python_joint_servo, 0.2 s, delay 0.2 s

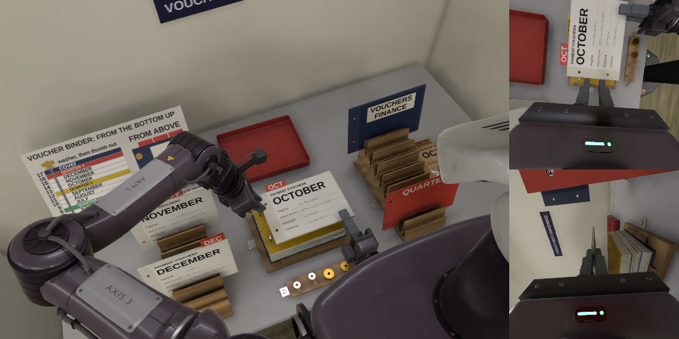R joints -19 16 -49 90 54 19 -73, 423 -98 112, 100 0 0, 0 0 -100, 4. L joints 92 44 -109 99 -52 12 -122, 486 100 200, 0 -40 -91, -100 -1 0, 16. Torso joints 830. Base. Camera 6 198 1034, 56 -12 -82, -33 -94 -9
right.servo_j([-0.329, 0.277, -0.848, 1.570, 0.939, 0.324, -1.281])
right.gripper.move(0.004)
left.servo_j([1.604, 0.762, -1.907, 1.734, -0.912, 0.206, -2.136])
left.gripper.move(0.016)
torso.move(0.830)
base.move(0.000, 0.000, 0.000)

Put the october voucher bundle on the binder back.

right.servo_j([-0.312, 0.223, -0.860, 1.516, 0.942, 0.336, -1.290])
right.gripper.move(0.000)
left.servo_j([1.605, 0.762, -1.906, 1.736, -0.912, 0.205, -2.135])
